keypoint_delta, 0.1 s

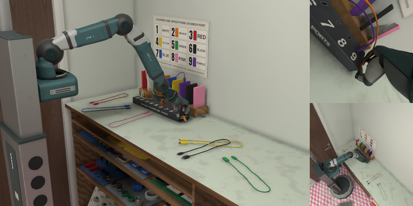R 145 712 1861, 19 97 -16, 79 -5 62, 2, tips 18 35 106, 18 58 108, 7 45 63. Base. Camera 732, 0 32 95, 100 1 0

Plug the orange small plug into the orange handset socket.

R502488498503499502496499497t501507497i502493496m500500500 B500500500
